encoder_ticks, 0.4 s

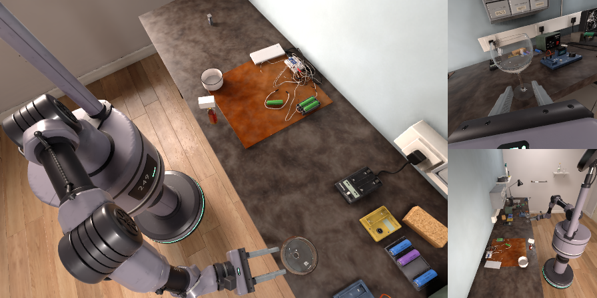R joints 31 79 86 92 75 -6, 636 -115 806, 81 48 -34, 50 -86 0, 49. Torso joints 161. Camera 573 -127 1586, -23 37 -90, 95 30 -12
2403,2949,3024,3090,2903,1978,49,161

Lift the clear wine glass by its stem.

2339,2985,2937,3151,2854,2036,49,161
